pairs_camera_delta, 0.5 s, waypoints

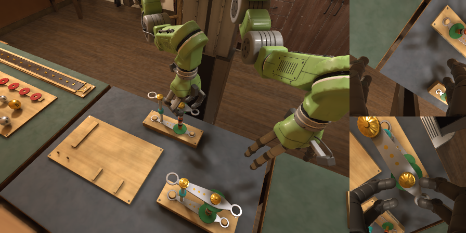R 34 -29 681, -1 64 77, 85 -41 35, 33, tips 18 -24 131, 18 24 131, -18 23 130, -18 -24 131. L 273 103 514, -1 64 77, -99 12 -11, 126, tips 18 74 147, 18 -74 147, -18 -74 147, -18 74 147. Base. Camera 1540, 1 -64 -77

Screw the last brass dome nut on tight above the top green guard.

R: position x=-16 y=+5 z=+3 rotation rx=-0.5 ry=+34.6 rz=+42.1 grip=-6 thumb thumb_x=+0 thumb_y=+4 thumb_z=+0 index index_x=+0 index_y=-4 index_z=+0 middle middle_x=+0 middle_y=-4 middle_z=+0 ring ring_x=+0 ring_y=+4 ring_z=+0 | L: position x=+0 y=+1 z=+0
